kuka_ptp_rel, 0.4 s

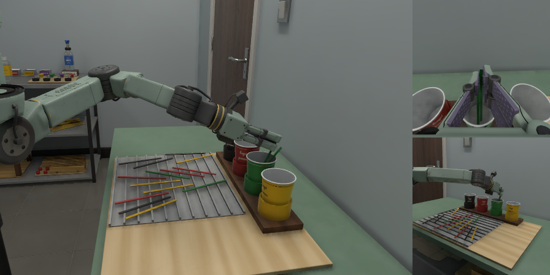R joints -59 101 84 120 142 62 -78, 866 -26 173, 92 -4 -39, -4 -100 0, 6. Torso joints 516. Base. Camera 539 -736 455, 20 92 -35, 98 -20 4

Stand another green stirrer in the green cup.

PTP_REL {A1 -0.18, A2 -1.13, A3 1.29, A4 1.21, A5 2.94, A6 0.32, A7 -1.79}
GRIP(13.3)
SET_torso({t1 1.7})
